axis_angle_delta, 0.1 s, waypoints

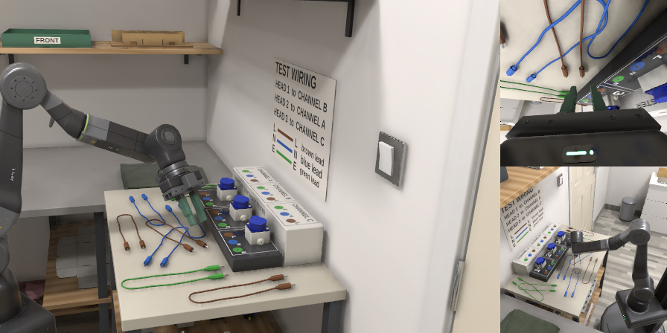R 437 -382 70, -3 -58 -81, 100 -4 0, 26. Base. Camera -481 -1269 636, 75 59 -31, 63 -78 4

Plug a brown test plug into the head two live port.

position: -0.1 -1.0 -4.7; rotation: -0.94 0.12 -0.32 6.2
base: 0.1 -0.1 0.0
